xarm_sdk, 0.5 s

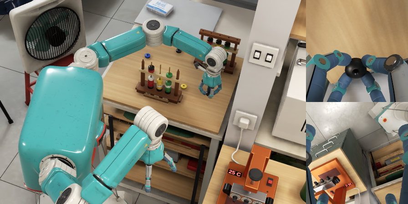R 349 -296 1197, 0 0 -100, 0 100 0, 126, tips 0 -73 123, 72 0 123, 0 72 123, -72 0 123. L 581 316 866, 0 0 -100, -7 100 0, 22, tips 0 17 123, 19 0 123, 0 -19 123, -16 0 123. Base. Camera 372 -1029 2349, -2 65 -76, 100 6 3
right.set_servo_cartesian([349.2, -296.3, 1197.5, -180.0, 0.0, 180.0])
right.set_gripper_position(850)
right.move_thumb(0.0, -72.6, 123.2)
right.move_index(72.4, 0.0, 123.3)
right.move_middle(0.0, 72.4, 123.3)
right.move_ring(-72.4, 0.0, 123.3)
left.set_servo_cartesian([581.5, 316.0, 866.3, 179.7, 0.0, -175.9])
left.set_gripper_position(150)
left.move_thumb(0.0, 17.1, 122.8)
left.move_index(19.3, 0.0, 122.9)
left.move_middle(0.0, -18.5, 122.7)
left.move_ring(-16.1, 0.0, 123.5)
base.move(0.0, 0.0, 0.0)

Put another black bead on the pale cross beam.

right.set_servo_cartesian([349.4, -296.4, 1197.4, -180.0, 0.1, 180.0])
left.set_servo_cartesian([524.8, 334.7, 941.7, 179.8, -0.1, -196.8])
left.set_gripper_position(51)
left.move_thumb(0.0, 12.0, 120.4)
left.move_index(10.4, 0.0, 119.7)
left.move_middle(0.0, -10.5, 119.5)
left.move_ring(-6.5, 0.0, 118.9)
